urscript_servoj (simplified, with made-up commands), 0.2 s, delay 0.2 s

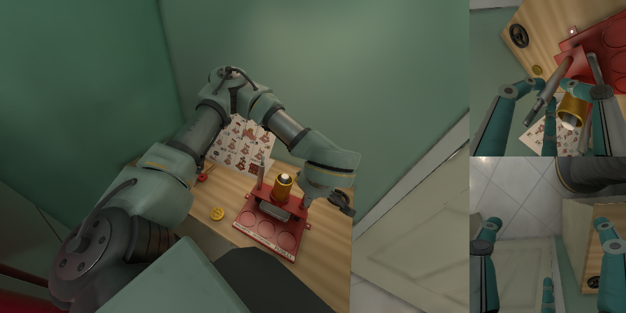R joints 81 59 -66 123 -135 134 126, 399 -289 190, 0 0 -100, 37 93 0, 142, tips 0 -82 147, 71 41 147, -71 41 147. L joints 108 26 -105 129 -146 107 -97, 481 103 207, 53 10 -84, -82 -18 -54, 28, tips 0 30 146, 18 -2 146, -18 -4 146. Torso joints 310. Base. Head 44 39. Camera 87 58 596, 56 53 -64, 69 -72 0
right: servoj([1.4073, 1.0279, -1.1605, 2.1528, -2.3586, 2.3359, 2.2047])
right: rq_move(0)
right: set_thumb([0.000, -0.082, 0.147])
right: set_index([0.071, 0.041, 0.147])
right: set_middle([-0.071, 0.041, 0.147])
left: servoj([1.8931, 0.4529, -1.8291, 2.2502, -2.5398, 1.8599, -1.6991])
left: rq_move(205)
left: set_thumb([0.000, 0.030, 0.146])
left: set_index([0.018, -0.002, 0.146])
left: set_middle([-0.018, -0.004, 0.146])
set_torso([0.310])
set_base([0.000, 0.000, 0.0000])
set_head([0.7607, 0.6872])

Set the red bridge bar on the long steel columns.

left: rq_move(132)
left: set_thumb([0.000, 0.050, 0.146])
left: set_index([0.039, -0.021, 0.147])
left: set_middle([-0.039, -0.021, 0.146])
set_base([0.000, 0.000, -0.0005])
